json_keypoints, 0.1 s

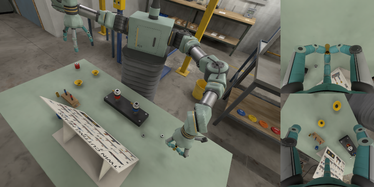R 345 -350 310, 0 0 -100, 0 100 0, 142, tips 0 -82 147, 71 41 147, -71 41 147. L 627 333 64, 0 -1 -100, 75 66 0, 11, tips 0 14 132, 11 -7 132, -11 -6 132. Base. Camera 955 161 685, -70 -11 -71, -29 95 13
{"right": {"points": [345.3, -349.3, 430.1, 345.3, -430.8, 310.3, 345.5, -268.7, 309.8], "thumb": [0.0, -81.8, 146.7], "index": [70.7, 40.8, 146.7], "middle": [-70.7, 40.8, 146.7]}, "left": {"points": [627.1, 333.5, 184.0, 638.6, 343.0, 63.9, 615.5, 322.9, 64.0], "thumb": [0.0, 14.1, 131.9], "index": [11.2, -6.6, 132.0], "middle": [-11.2, -6.2, 131.8]}, "base": [0.0, 0.0, 0.000]}

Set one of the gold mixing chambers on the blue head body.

{"right": {"points": [345.2, -349.3, 430.1, 345.2, -430.8, 310.4, 345.3, -268.7, 309.8]}, "left": {"points": [622.7, 325.8, 187.1, 630.2, 331.8, 67.0, 615.1, 318.7, 67.1], "thumb": [0.0, 8.9, 128.8], "index": [2.5, -1.8, 126.3], "middle": [-2.8, -2.2, 126.0]}, "base": [-0.1, -0.1, 0.000]}
